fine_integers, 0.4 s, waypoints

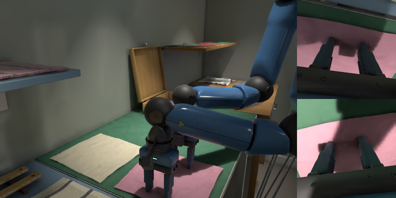R 388 84 14, 0 0 -100, -98 19 0, 47. L 419 245 15, 0 0 -100, 98 -19 0, 47. Base. Camera 266 762 426, 32 -91 -27, -94 -33 -1
38765,8433,1449,-19975,24239,-5,4697,41930,24534,1549,-24269,-19928,-28,4719,0,0,0

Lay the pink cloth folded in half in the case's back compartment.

38782,8431,1239,-19967,24233,-1,4697,41955,24532,1445,-24272,-19928,-36,4719,6,-14,2
